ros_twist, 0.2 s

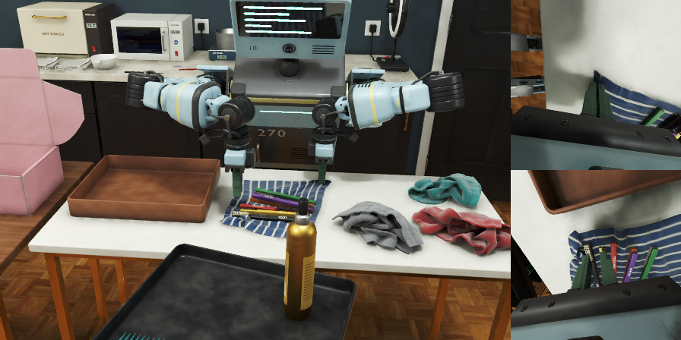R 533 -112 877, 1 1 -100, -100 0 -1, 17. L 323 112 818, 0 0 -100, 100 -2 0, 2. Base. Camera 1674 38 1477, -90 -8 -43, -9 100 1

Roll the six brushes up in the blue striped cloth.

right_twist: {linear: {x: -0.160, y: -0.010, z: 0.007}, angular: {x: 0.00, y: 0.00, z: 0.04}}
right_gripper: {position: 0.019}
left_twist: {linear: {x: 0.000, y: 0.000, z: 0.000}, angular: {x: 0.00, y: 0.00, z: 0.00}}
left_gripper: {position: 0.004}
cmd_vel: {linear: {x: 0.000, y: 0.000}, angular: {z: 0.00}}
